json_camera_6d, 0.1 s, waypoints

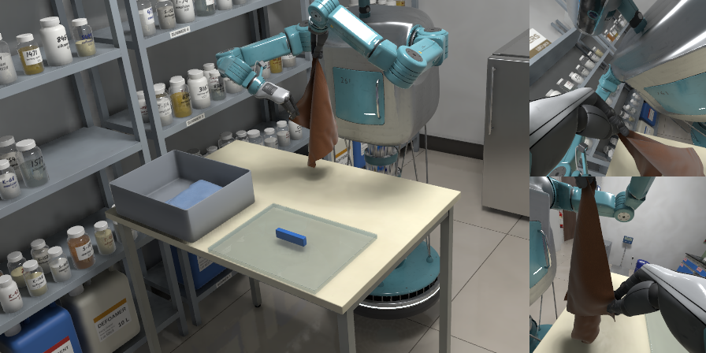R 93 -201 1988, 54 63 56, 60 17 -78, 0, tips 16 42 125, 23 52 126, 4 44 124. L 167 -379 1935, 2 80 60, 16 59 -79, 0, tips 8 -53 121, 20 -38 121, 6 -58 131. Base. Camera 953, -12 -89 -44
{"right": {"position": [0.093, -0.201, 1.988], "rotation": [0.587, -0.756, 0.289, 0.604, 0.172, -0.778], "gripper": 0.000, "thumb": [0.016, 0.042, 0.125], "index": [0.023, 0.052, 0.126], "middle": [0.004, 0.044, 0.124]}, "left": {"position": [0.167, -0.379, 1.935], "rotation": [0.987, -0.108, 0.115, 0.157, 0.592, -0.790], "gripper": 0.000, "thumb": [0.008, -0.053, 0.121], "index": [0.020, -0.038, 0.121], "middle": [0.006, -0.058, 0.131]}, "base": [0.000, 0.000, 0.000]}

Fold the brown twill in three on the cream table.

{"right": {"position": [0.082, -0.202, 1.961], "rotation": [0.626, -0.683, 0.377, 0.635, 0.165, -0.755], "gripper": 0.000, "thumb": [0.019, 0.076, 0.109], "index": [0.018, 0.028, 0.115], "middle": [0.005, 0.037, 0.120]}, "left": {"position": [0.171, -0.376, 1.935], "rotation": [0.969, -0.127, 0.211, 0.246, 0.550, -0.798], "gripper": 0.000, "thumb": [0.018, -0.073, 0.111], "index": [0.019, -0.029, 0.115], "middle": [0.005, -0.037, 0.119]}, "base": [0.001, -0.001, 0.000]}
